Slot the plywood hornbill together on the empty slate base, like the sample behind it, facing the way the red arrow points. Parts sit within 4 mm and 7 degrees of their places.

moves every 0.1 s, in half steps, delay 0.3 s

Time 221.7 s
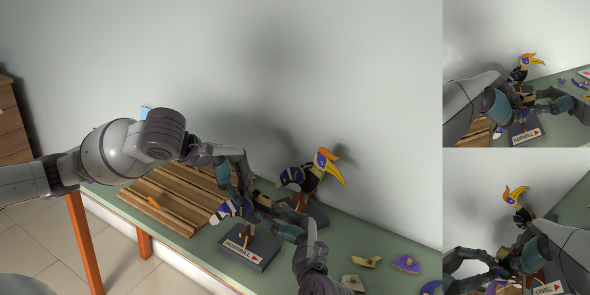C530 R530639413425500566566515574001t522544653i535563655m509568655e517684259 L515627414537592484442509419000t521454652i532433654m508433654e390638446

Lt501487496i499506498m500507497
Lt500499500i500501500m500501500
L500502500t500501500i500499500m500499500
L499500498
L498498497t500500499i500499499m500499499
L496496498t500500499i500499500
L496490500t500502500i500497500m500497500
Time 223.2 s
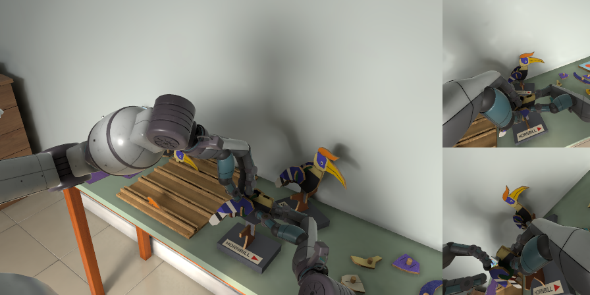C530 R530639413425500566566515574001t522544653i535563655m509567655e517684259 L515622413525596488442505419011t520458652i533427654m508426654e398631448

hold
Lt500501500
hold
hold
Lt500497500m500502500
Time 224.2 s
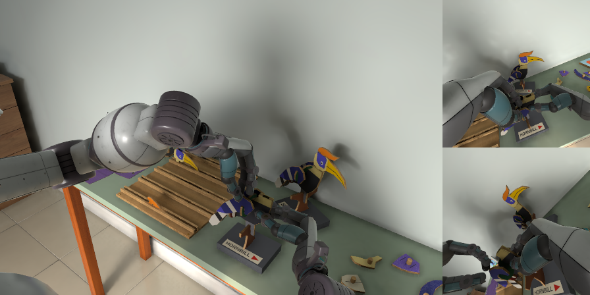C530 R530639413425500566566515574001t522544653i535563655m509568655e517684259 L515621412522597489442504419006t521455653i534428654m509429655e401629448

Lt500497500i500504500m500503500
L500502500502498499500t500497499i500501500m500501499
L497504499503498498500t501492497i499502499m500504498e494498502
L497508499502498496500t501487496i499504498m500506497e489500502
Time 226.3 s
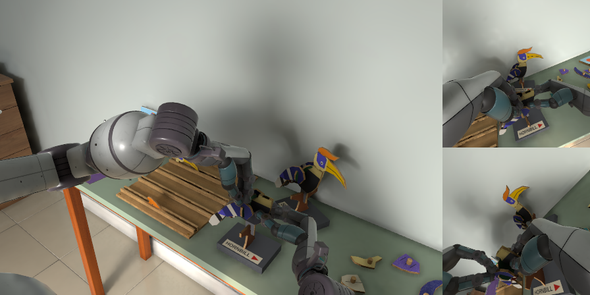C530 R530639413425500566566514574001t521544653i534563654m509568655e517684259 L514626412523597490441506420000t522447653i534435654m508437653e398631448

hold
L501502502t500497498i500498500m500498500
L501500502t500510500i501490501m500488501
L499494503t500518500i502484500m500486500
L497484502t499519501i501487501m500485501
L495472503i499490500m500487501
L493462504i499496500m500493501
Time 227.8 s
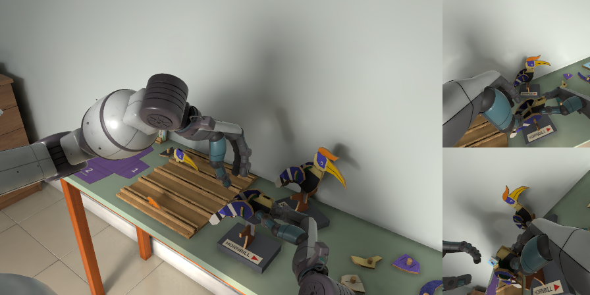C530 R530639413425500566566515574001t521544653i534563655m509568655e517684259 L509615420524596489441506420029t521467653i534417655m509417655e393625451

L455528593496500493500e407516495
L456528595496498493500e412512492
L456528595496498493500e418508491
L456528595496500493500
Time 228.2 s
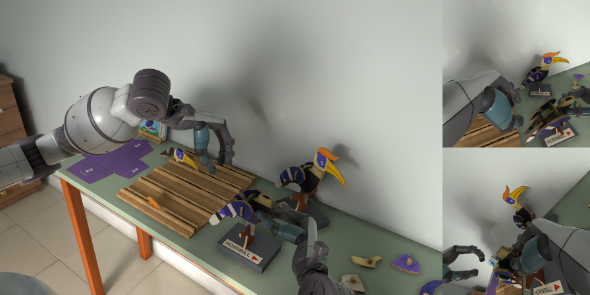C530 R530639413425500566566515574001t521544653i534563655m509568655e517684259 L500619439528595485441505420029t521467653i534417655m509417655e373628452

L455528593496500493500
L455526593496500493500
L455528593497498495500
L456528595497498495500
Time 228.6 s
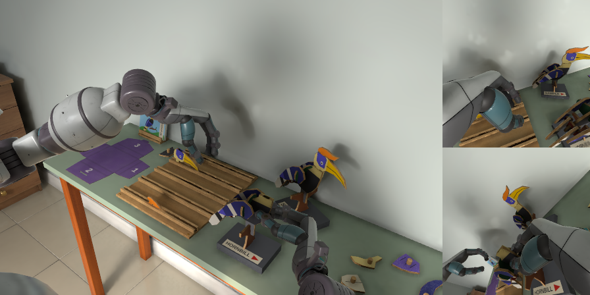C530 R530639413425500566566515574001t521544653i534563655m509568655e517684259 L491625459532593482441504419029t521467653i534417655m509417655e355630450

L456528595496500493500
L457528592496500493500e461496492
L457528592496498493500
L457528589497498495500
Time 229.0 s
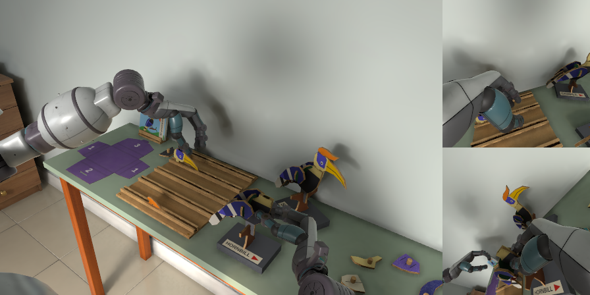C530 R530639413425500566566515574001t521544653i534563655m509568655e517684259 L482631479535591479442504419029t521467653i534417655m509417655e344631447

L460530582498498497500
L463530576498500497500
L469532567498500497500
L473532558
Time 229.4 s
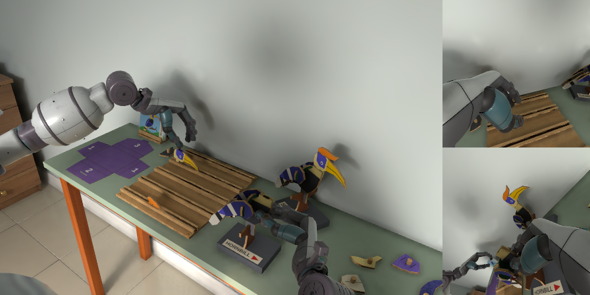C530 R530639413425500566566515574001t521544653i534563655m509568655e517684259 L473637499539589476442504419029t521467653i534417655m509417655e337631446

L480530543
L487526527502498499500
L493520514
L496514505
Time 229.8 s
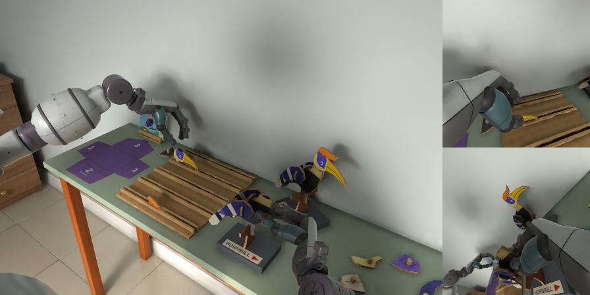C530 R530639413425500566566515574001t521544653i534563655m509568655e517684259 L466643513541587474442503419029t521467653i534417655m509417655e337632445

L499506503500500500500
hold
hold
hold
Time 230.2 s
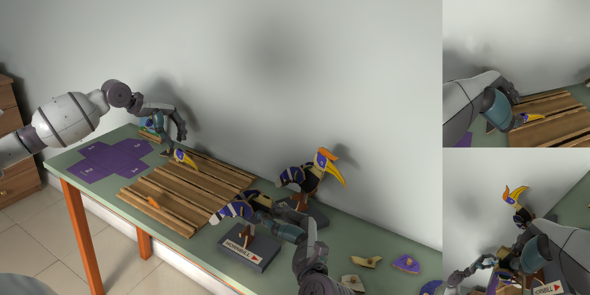C530 R530639413425500566566515574001t521544653i534563655m509568655e517684259 L464647517542587475442504419029t521467653i534417655m509417655e336633445

hold
L502504499
L505510497
L508520495501500502500
L508526495
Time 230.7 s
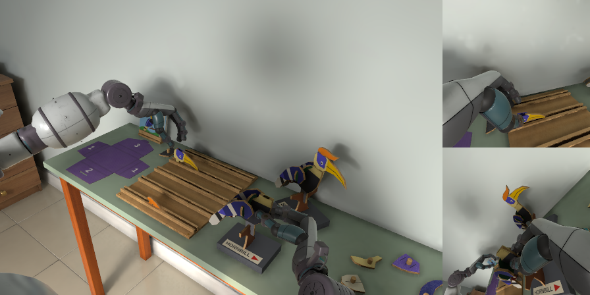C530 R530639413425500566566515574001t521544653i534563655m509568655e517684259 L464648518542587474442504419029t521467653i534417655m509417655e337633445

L510530494e500506496
L508532495
L507530496
L507526496
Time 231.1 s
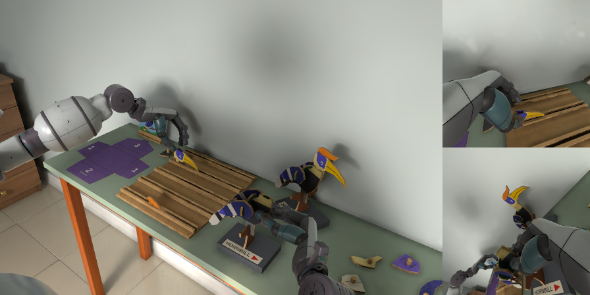C530 R530639413425500566566515574001t521544653i534563655m509568655e517684259 L466652516541588475442504419029t521467653i534417655m509417655e337634444

L505516497
L503508498
hold
hold
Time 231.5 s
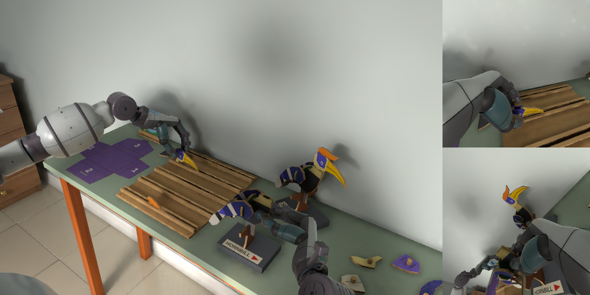C530 R530639413425500566566515574001t521544653i534563655m509568655e517684259 L467658515541588475442504419029t521467653i534417655m509417655e337636443

hold
Lt500496500i500503500m500504500
Lt500494500i500505500m500505500
Li500505500m500505500
Lt500495500i500505500m500505500
Lt500496500i500505500m500505500
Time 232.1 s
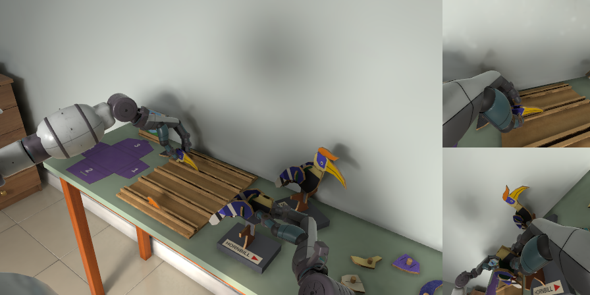C530 R530639413425500566566515574001t521544653i534563655m509568655e517684259 L467659515541588475442504419028t521466653i534418655m509417655e338637443

Lt500496500i500505500m500506500
Lt500495500i500505500m500506500
Lt500495500i500505500m500506500
Lt500499499i499501499m500501499
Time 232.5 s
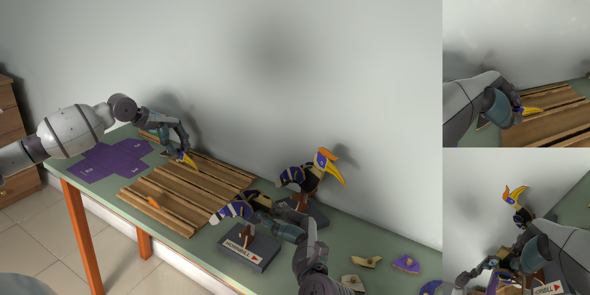C530 R530639413425500566566515574001t521544653i534563655m509568655e517684259 L467659515541588475442504419015t521459653i534424655m509424655e338637443

Lt501491497i499503498m500504497
Lt502483494i498506497m500507496
Lt502479493i498509497m499510496
Rt503516495m499493496 L500498500
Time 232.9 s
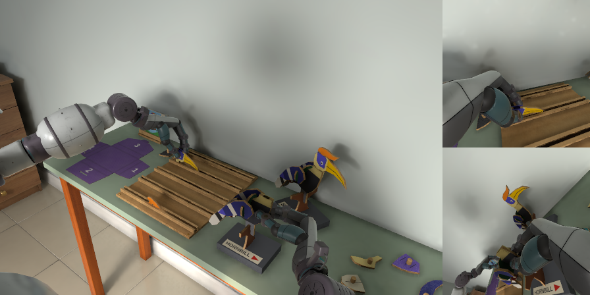C530 R530639413425500566566515574001t521544653i534563655m509568655e517684259 L467658515541588475442504419010t521458654i534428655m509428656e338637443

L500496500
L500488500502500499500i499509497
L501480502
L501468502
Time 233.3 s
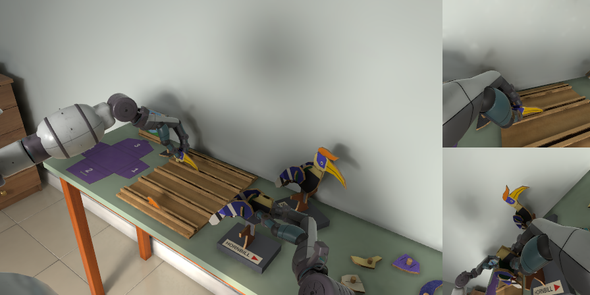C530 R530639413425500566566515574001t521544653i534563655m509567654e517684259 L467658515541588475442504419007t521456653i533428654m509429655e338637443

L502456499
L500450500
L500450500500502500500
L500456500
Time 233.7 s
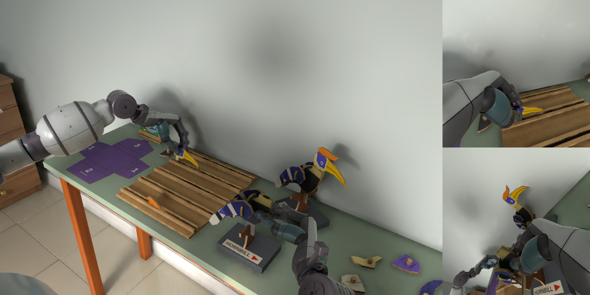C530 R530639413425500566566515574001t521544653i534563654m508567654e517684259 L468654515542588476442505419007t521456653i533428654m508429655e338636444

L500470500
L500484500
hold
hold
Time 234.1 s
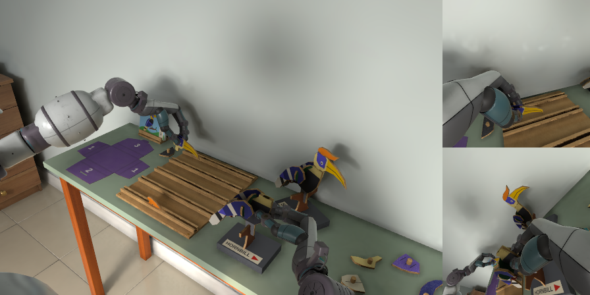C530 R530639413425500566566515574001t521544653i534563654m508567654e517684259 L468644515542588475441505419007t521456653i534428654m508429655e339632445

hold
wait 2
L504494491
L509486477
L515474457499500498500
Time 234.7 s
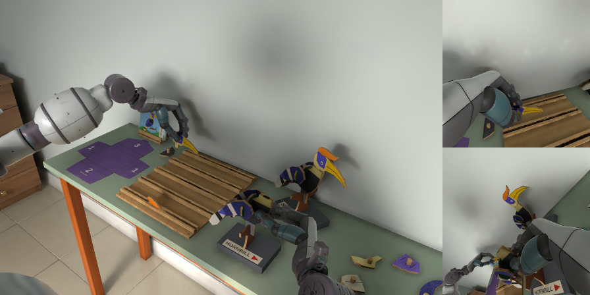C530 R530639413425500566566515574001t521544653i534563654m508567654e517684259 L468642515541588475441505419007t521456653i534428654m508429655e339631446

L521464437498500497500
L526456422498500497500e491492501
L530450414496500498500e495490503
L533448410496500498500
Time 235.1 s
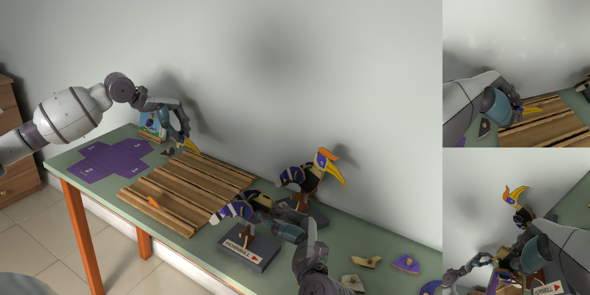C530 R530639413425500566566515574001t521544653i534563654m508567654e517684259 L470638509542587475442505419007t521456653i534428654m508429655e338631446

L534448409497502495500
Rm500494497 L533448410497502495500
L532448408495500496500
L533450410496500498500
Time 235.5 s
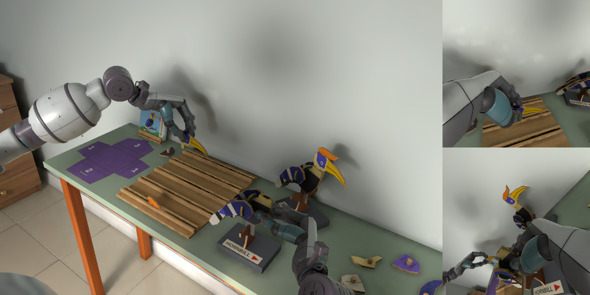C530 R530639413425500566566515574001t521544653i534563654m508567654e517684259 L476628490544586474442505419007t521456653i534428654m508429655e337630446

L537452412496502498500
L543460415495502496500
L549470417e550500511
L557476418497502495500e559502510
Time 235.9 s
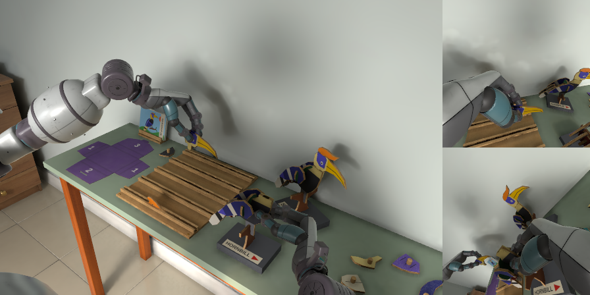C530 R530639413425500566566515574001t521544653i534563655m509567654e517684259 L483617471547584472442505419007t521456653i534428654m508429655e341630447

L562482422497502495500
L565486423495500496500
L565486423495500496500
L565484423
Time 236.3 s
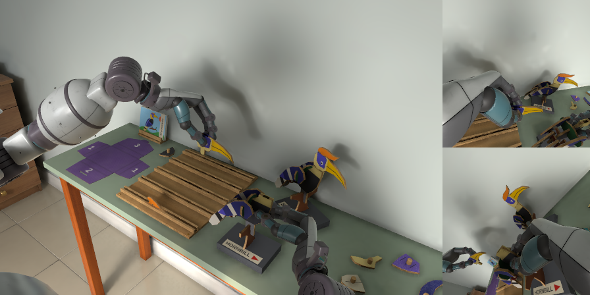C530 R530639413425500566566515574001t521544653i534563655m509567654e517684259 L492611455549582470442505419007t521456653i534428654m508429655e352630450

L563486424498500497500
L565486423497500495500e581502496
L565486423497500495500
L562488427498500497500
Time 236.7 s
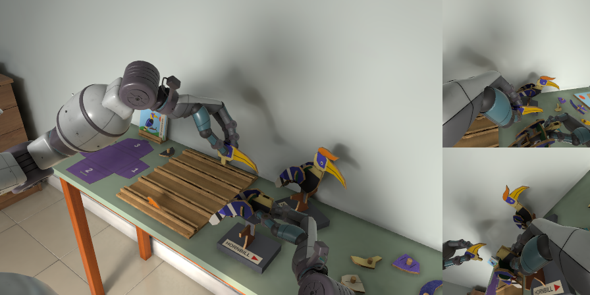C530 R530639413425500566566515574001t521544653i534563655m509567654e517684259 L508607436551580468442505419007t521456653i534428654m508429655e369633450

L558494432498500497500
L552504443
L541512457499502498500
L530518473e527508490
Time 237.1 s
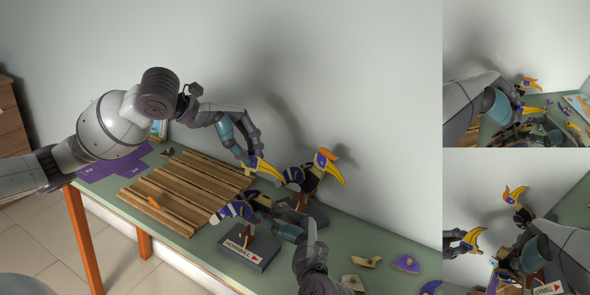C530 R530639413425500566566515574001t521544653i534563655m509567654e517684259 L521604420554577466442504418007t521456653i534428654m508429655e387633449

L521522484499500498500e512508492
Rt502516495i497490496 L510518494
L503512498
hold
